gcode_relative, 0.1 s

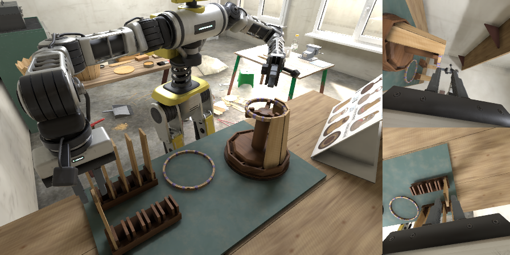R 372 -620 217, -1 0 -100, -22 -98 0, 24. L 393 37 233, 40 -92 0, 0 0 100, 26. Base. Camera 702 -682 568, -57 57 -59, 72 70 -1

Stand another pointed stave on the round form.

T1 G91 G1 X-0.3 Y-0.1 Z-4.0 A-0.1 B-0.2 C-0.2 S23.9
